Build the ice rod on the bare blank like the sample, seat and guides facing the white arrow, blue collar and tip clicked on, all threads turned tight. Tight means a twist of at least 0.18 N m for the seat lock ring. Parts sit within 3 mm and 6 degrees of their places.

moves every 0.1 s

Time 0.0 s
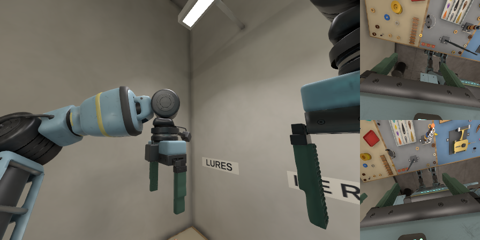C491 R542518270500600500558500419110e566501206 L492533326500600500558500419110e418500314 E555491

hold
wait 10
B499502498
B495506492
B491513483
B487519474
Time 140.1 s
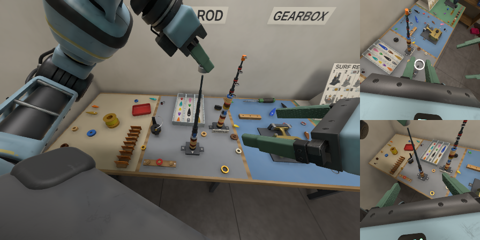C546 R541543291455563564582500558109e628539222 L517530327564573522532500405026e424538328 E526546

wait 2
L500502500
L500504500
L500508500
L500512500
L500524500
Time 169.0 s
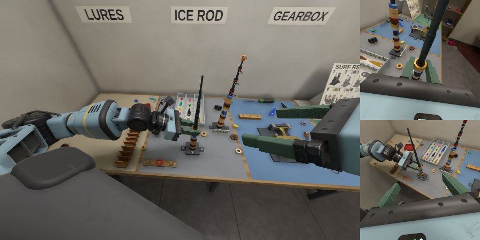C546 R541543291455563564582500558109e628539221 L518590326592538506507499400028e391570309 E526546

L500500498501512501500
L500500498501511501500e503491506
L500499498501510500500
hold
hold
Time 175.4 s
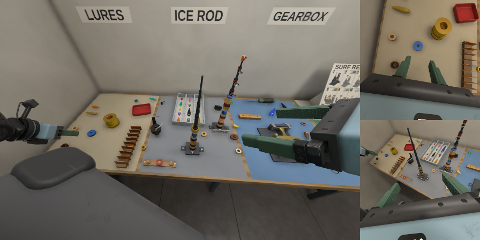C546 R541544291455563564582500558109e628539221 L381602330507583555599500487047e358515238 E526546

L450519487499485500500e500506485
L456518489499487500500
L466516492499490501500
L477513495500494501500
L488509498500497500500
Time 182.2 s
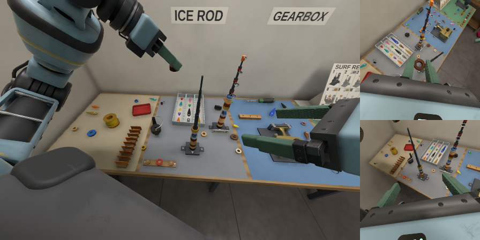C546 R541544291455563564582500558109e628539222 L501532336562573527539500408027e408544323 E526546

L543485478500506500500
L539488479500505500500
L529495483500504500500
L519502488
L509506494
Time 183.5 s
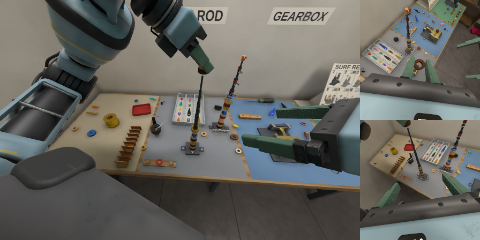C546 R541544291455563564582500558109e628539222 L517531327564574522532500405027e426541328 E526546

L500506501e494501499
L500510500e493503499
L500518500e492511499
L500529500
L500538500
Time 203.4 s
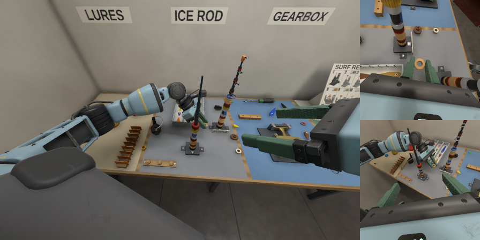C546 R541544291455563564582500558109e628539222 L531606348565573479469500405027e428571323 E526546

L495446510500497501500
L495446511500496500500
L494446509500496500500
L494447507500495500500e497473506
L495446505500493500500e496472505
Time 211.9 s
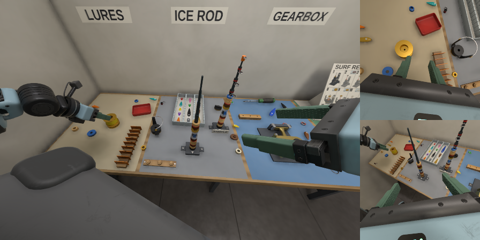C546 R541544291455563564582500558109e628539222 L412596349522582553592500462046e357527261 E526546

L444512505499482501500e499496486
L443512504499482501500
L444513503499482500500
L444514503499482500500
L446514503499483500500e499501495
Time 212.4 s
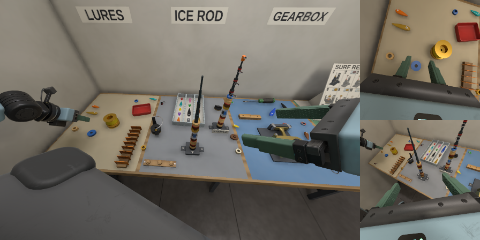C546 R541544291455563564582500558109e628539222 L382602351504583556600500494046e356524255 E526546

L446515502499483500500e499504498
L453515502499485500500
L463515502499488501500
L476513502499492501500
L488510502500496500500
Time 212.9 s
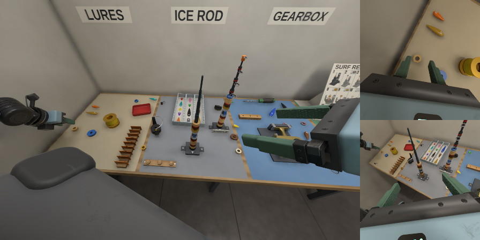C546 R541543291455563564582500558109e628539221 L360610352490584553598500518046e356526256 E526546

L495505501
hold
hold
hold
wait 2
L500503501502499501500
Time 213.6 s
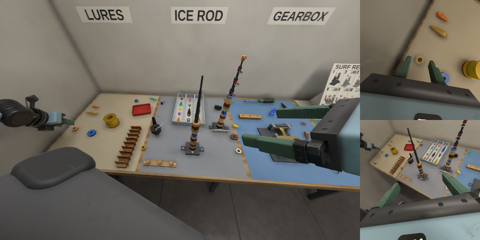C546 R541543291455563564582500558109e628539222 L358611352489584554598500519046e356526257 E526546

L500506503504499501500
L500510505508500501500
L499515507510500502500
L499518507509500502500
L499519507507500502500
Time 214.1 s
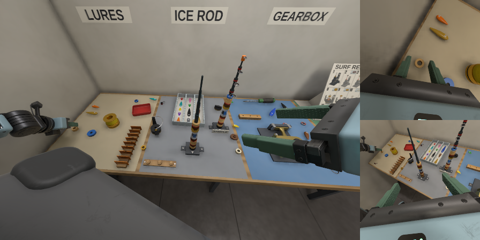C546 R541543291455563564582500558109e628539222 L358618355487576564598500520046e355533257 E526546

L500514505504500501500
L501508502
L499503500
L499501500
hold
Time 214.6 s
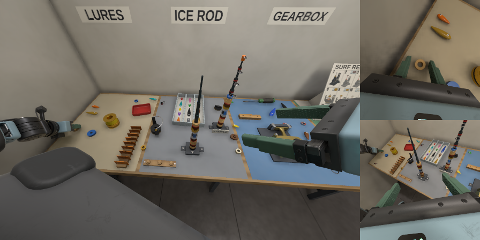C546 R541543291455563564582500558109e628539222 L358622356486573567598500520046e355537258 E526546

L500500500500500500478
hold
hold
hold
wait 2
L500499500500500500496
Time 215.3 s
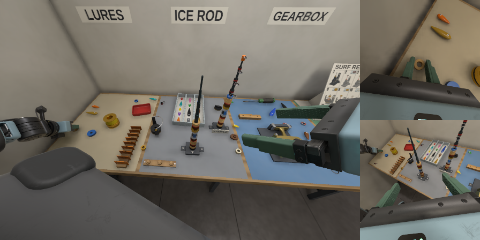C546 R541543291455563564582500558109e628539222 L358622356486573567598500520027e355537258 E526546

L500493500
L501485500500501500500
L508472500500503500500e500487490
L517462501500507500500
L527459501500511500500
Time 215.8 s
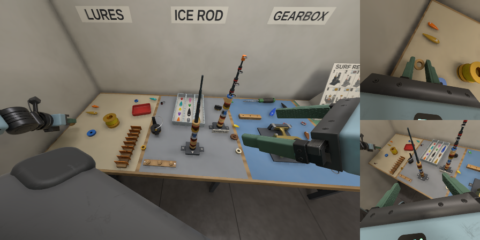C546 R541543291455563564582500558109e628539222 L363608357491573568599500513027e355531255 E526546

L535460502500513500500
L540462502500514500500
L543465502500515500500
L546467501500516500500e503486499
L546469500500516500500
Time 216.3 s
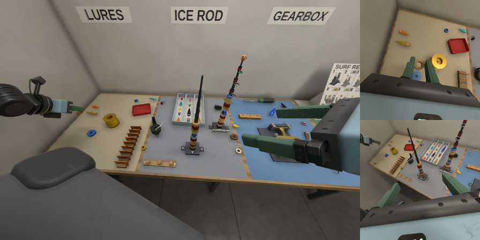C546 R541543291455563564582500558109e628539222 L385589357509573567599501486026e357519253 E526546

L547470499500515499500
L547472498500515499500
L548472497500515500500
L548473496500514500500
L548474496500513500500
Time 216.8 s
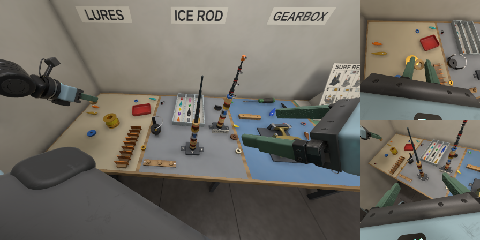C546 R541544291455563564582500558109e628539222 L411574356527573562592500460026e358517256 E526546

L548474495500513500500e499510515
L549475494500513500500e499514519
L549475493501513500500
L548476493500513500500
L549477492500513500500
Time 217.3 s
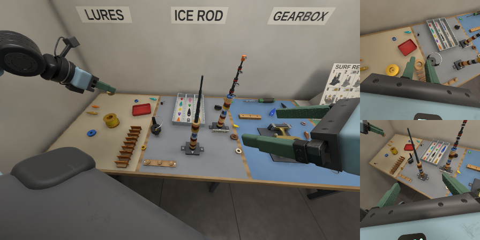C546 R541543291455563564582500558109e628539222 L437561353541574554580501440026e359524268 E526546

L549477491500512499500
L548477490500511499500
L548477489500511500500
L548478488500511500500e536546561
L549478488500511500500e546537560
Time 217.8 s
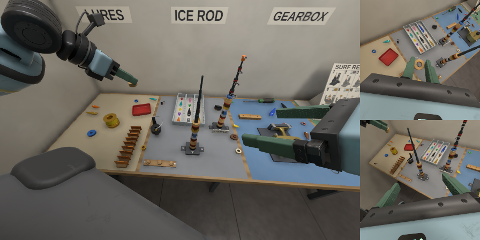C546 R541543291455563564582500558109e628539221 L464549347552573544565500424026e370543295 E526546

L549479487501511500500
L549479485500511500500
L547479485500510500500
L547479484500510500500
L548480483500510500500
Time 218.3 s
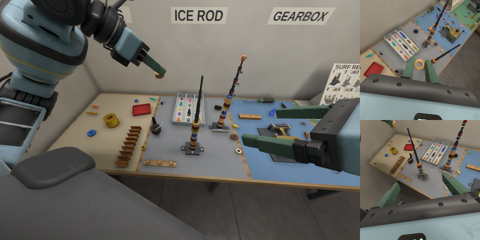C546 R541544291455563564582500558109e628539222 L489537339559573534549500413026e397549318 E526546

L548480481500510500500
L547480481500509500500
L544482481501509500500
L541486482501509500500
L532493485500507499500
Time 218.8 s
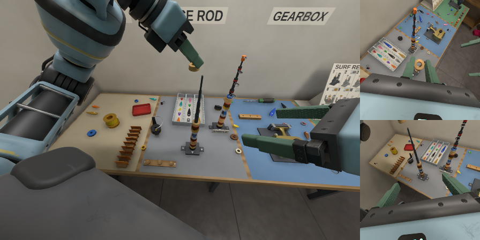C546 R541544291455563564582500558109e628539222 L513528329564573524534501406026e423542328 E526546

L521500490500504499500
L509505495
L503505499
L500503500
hold
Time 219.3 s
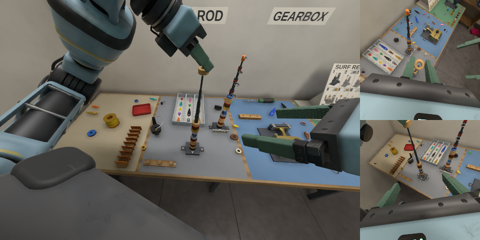C546 R541544291455563564582500558109e628539222 L517530327565573522532500405026e428543328 E526546

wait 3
L499501500
L499502499
L499505499
L499509499
L500518500
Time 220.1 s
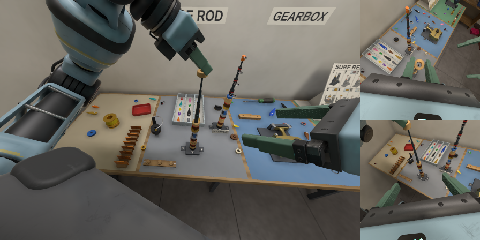C546 R541544291455563564582500558109e628539222 L517532327565573522532500405026e427544328 E526546

L500527501
L500537501e485521496
L500544500
L500546500
L500543500
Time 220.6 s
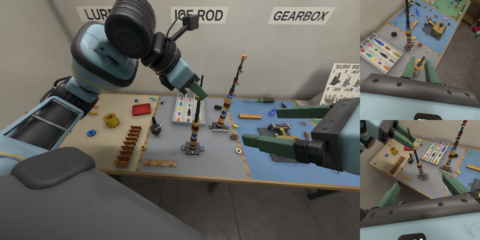C546 R541543291455563564582500558109e628539222 L517552327565573522532501405026e420556326 E526546

L500535500
L499525499
L499515500
L500508500
hold
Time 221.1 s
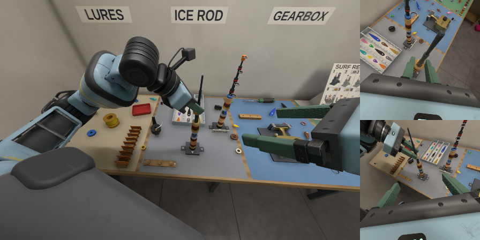C546 R541543291455563564582500558109e628539222 L516564326565573522532501405026e415563323 E526546

hold
hold
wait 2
L500500500499500500500
L500501500
L500504500499500499500
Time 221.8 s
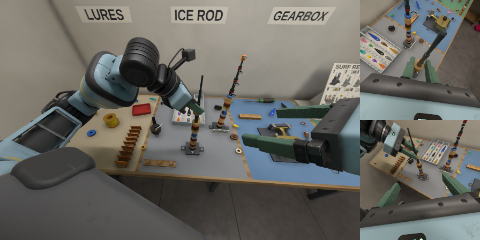C546 R541543291455563564582500558109e628539222 L516564326565573522532500405026e415563323 E526546

L500508500
L500513500
L500518500
L500519500
L500518500
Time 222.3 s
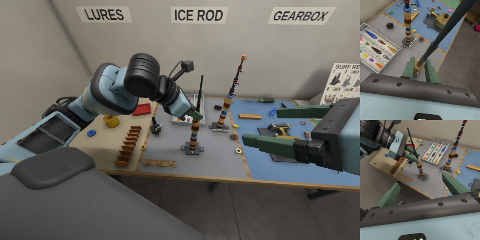C546 R541543291455563564582500558109e628539222 L516571326565573521532499405026e413567321 E526546

L500512500
L500507500
hold
hold
L500502500500500501516
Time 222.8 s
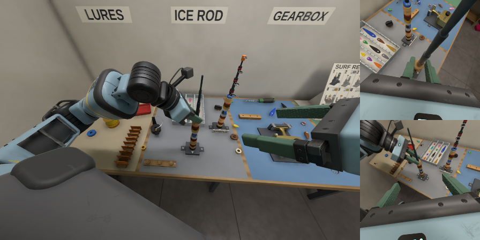C546 R541543291455563564582500558109e628539222 L516575326565573522532499405026e412569320 E526546

hold
L500501500
hold
hold
hold
L499500500
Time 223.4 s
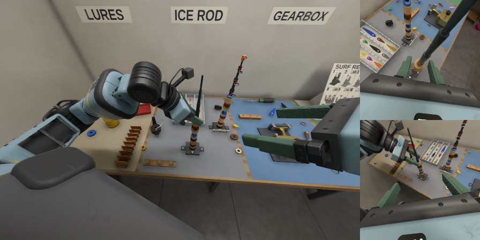C546 R541543291455563564582500558109e628539222 L516575326565573522532500405042e412569320 E526546

L493499498
L485497495501500500500
L476495493
L469496495500499500500
L466502511499495502500
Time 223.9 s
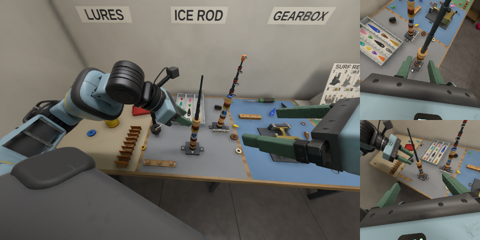C546 R541543291455563564582500558109e628539222 L505573325564573523534500406042e402567317 E526546

L466509530498490503500
L467513542498487503500e473489486
L467513546498486504500
L467513545498485504500
L466514545498484503500
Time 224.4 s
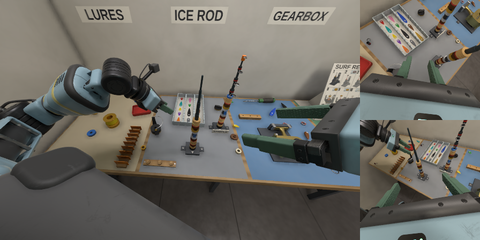C546 R541543291455563564582500558109e628539222 L487580347552578535556500417042e389562310 E526546

L465514544499483502500
L464514543498483502500
L464513542498483502500
L462513541498482502500
L461514540498481502500
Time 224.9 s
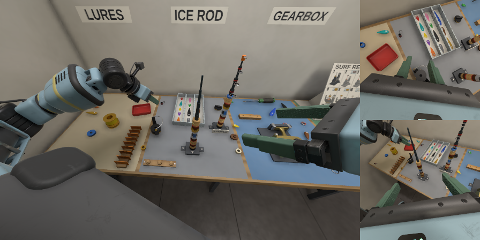C546 R541543291455563564582500558109e628539221 L467588370536581546579500439042e383561306 E526546

L460514539498481502500
L461514538499481502500e498497499
L461514538499481501500e501499501
L460514538499481500500e503502502
L461516537499481500500
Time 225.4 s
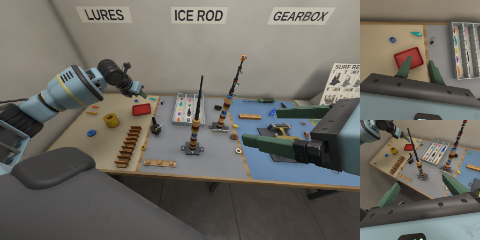C546 R541543291455563564582500558109e628539222 L448595388519583552594500466042e383561306 E526546

L461517538499481500500
L463519538499482500500
L466521538500483501500
L471522537500484501500
L479521531500488500500
